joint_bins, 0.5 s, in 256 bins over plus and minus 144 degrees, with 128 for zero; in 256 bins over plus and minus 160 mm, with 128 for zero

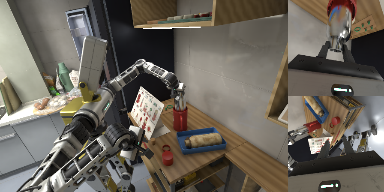R joints 109 87 -84 125 122 -77 -117, 344 -240 1167, 21 55 -81, -29 -76 -59, 42. L joints 117 36 -115 92 -106 96 -70, 545 295 1139, 32 56 -76, -87 50 0, 42. Torso joints 470. Base. Camera 453 -672 1630, -16 88 -46, 99 11 -12

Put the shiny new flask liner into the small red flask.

128 128 128 128 128 128 128 96 123 128 124 130 124 123 134 73 127 128 128 128
